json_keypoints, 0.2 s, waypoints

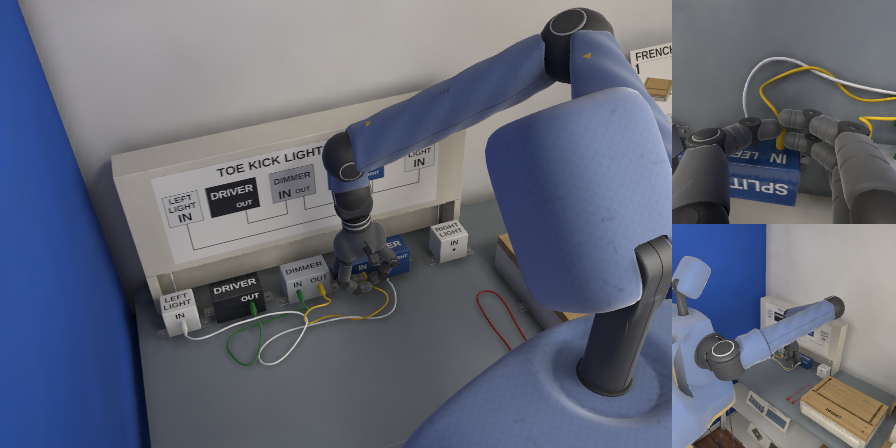R 761 -115 32, 1 -10 -100, 11 99 -10, 0, tips 0 -14 160, 15 3 160, -15 10 160. Base. Camera -168 310 1030, 73 -28 -63, -40 -91 -6
{"arm": {"points": [759.9, -103.1, 151.1, 759.7, -124.8, 32.7, 761.9, -105.0, 30.7], "thumb": [0.0, -14.1, 159.8], "index": [15.2, 3.2, 159.7], "middle": [-15.2, 10.1, 160.3]}, "base": [0.0, 0.0, 0.000]}

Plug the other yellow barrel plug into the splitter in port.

{"arm": {"points": [761.2, -104.7, 152.1, 759.5, -139.0, 34.9, 764.3, -93.9, 30.5], "thumb": [0.0, -25.6, 160.4], "index": [15.2, 24.0, 160.4], "middle": [-15.2, 23.8, 160.0]}, "base": [-0.2, 0.0, 0.000]}
